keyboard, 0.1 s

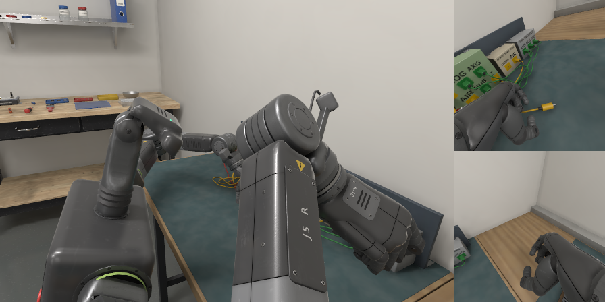R 204 260 330, 28 88 38, 80 0 -59, 13, tips 17 27 106, 18 67 108, 6 44 75, -10 40 67, -21 39 60. L 88 498 810, -6 95 -32, -98 0 20, 14, tips 17 -27 106, 17 -67 108, 6 -44 75, -10 -41 66, -21 -39 60. Base. Camera 531, 1 35 94, 100 -2 0

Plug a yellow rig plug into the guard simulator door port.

R> s1 L> a1 f8 s10 i4 e2 l1
